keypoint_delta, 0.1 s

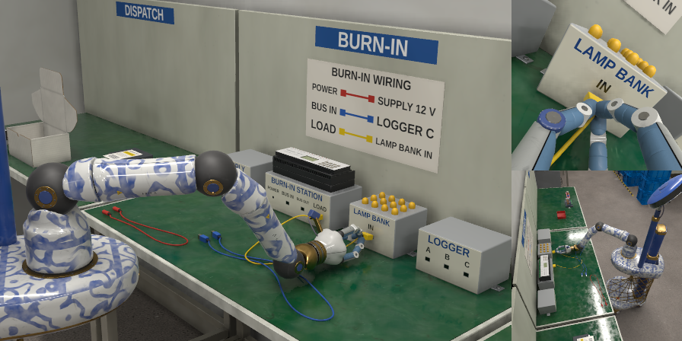R 261 719 1701, 73 2 68, 68 -6 -73, 0, tips 0 -6 148, 5 2 144, -8 7 147. Base. Camera 1572, 0 30 95, 100 0 0

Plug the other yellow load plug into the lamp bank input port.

R500501504502510498502509498t500512494i493497497m512491493 B500500500
